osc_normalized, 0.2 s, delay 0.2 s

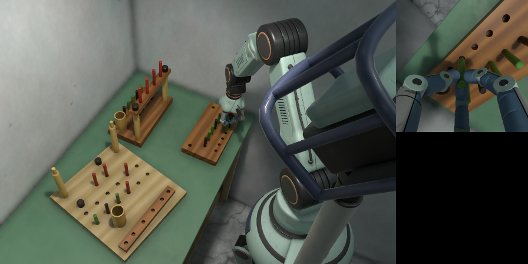R 312 -324 107, 0 0 -100, 97 26 0, 6, tips 0 -12 145, 9 5 145, -9 5 146. Camera 98 601 1207, 21 -58 -78, -90 -42 7

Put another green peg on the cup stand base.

[0.001, 0.002, -0.033, 0.000, 0.000, 0.000, 1.00, 0.000, 0.000, 0.000, 0.000, 0.000, 0.000, 0.000, 0.000, 0.000]
